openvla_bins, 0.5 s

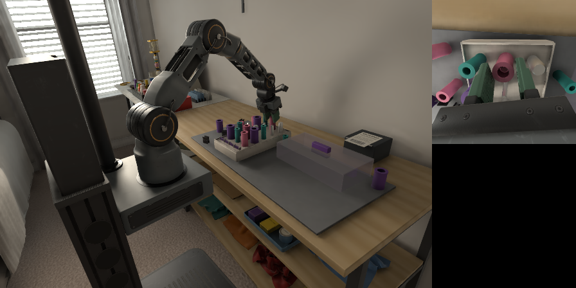R 251 -120 1139, 32 72 61, 67 28 -68, 35. Base. Camera 510, -8 -90 -43

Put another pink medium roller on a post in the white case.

109 87 145 117 124 136 110 128 128 128
